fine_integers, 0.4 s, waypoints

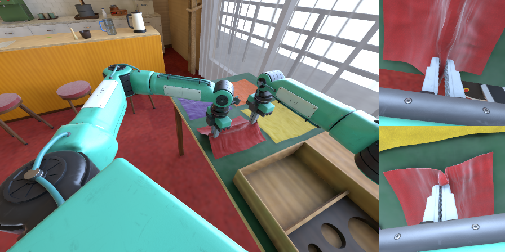R 703 58 66, 0 -1 -100, -55 -84 1, 2. L 524 176 64, 1 0 -100, -54 -84 -1, 10. Base. Camera 123 46 532, 58 39 -72, 55 -83 0
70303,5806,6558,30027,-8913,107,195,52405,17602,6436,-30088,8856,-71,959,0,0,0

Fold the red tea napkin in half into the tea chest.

70381,5647,10235,30061,-8988,87,0,52413,17403,10126,-30104,8903,-38,596,-7,-5,1
